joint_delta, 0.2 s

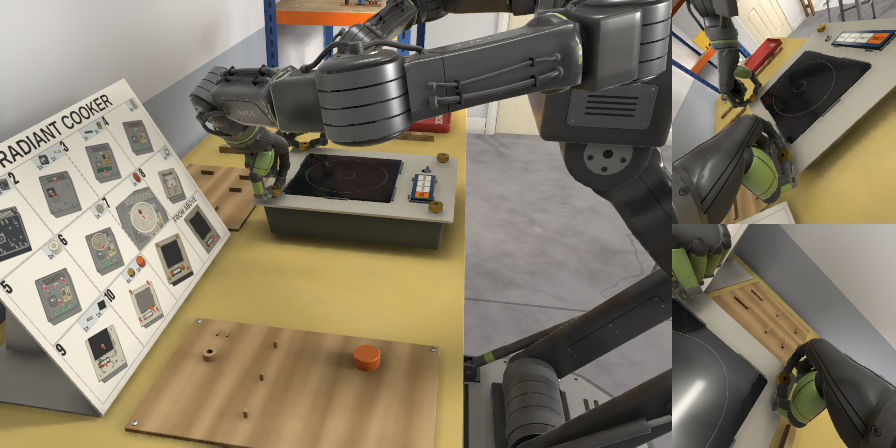R joints 79 41 -96 111 42 -67 74, 500 -112 68, 0 0 -100, 99 14 0, 7, tips 18 31 106, 18 62 108, 7 45 63, -10 42 56, -22 42 51. L joints 82 33 -96 74 123 -62 -73, 506 100 68, 0 -1 -100, 20 98 0, 8, tips 19 -31 107, 18 -62 108, 6 -45 63, -10 -42 56, -22 -42 51. Torso joints 352. Base. Camera 230 984 506, 16 -87 -47, -98 -18 0

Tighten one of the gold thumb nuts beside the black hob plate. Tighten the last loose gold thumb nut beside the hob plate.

R490441513487483343678493t500504498i501494497m500500500r500500501l500500500 L500427507385529353314492t499496498i501507497m500500500r499500501l500500500
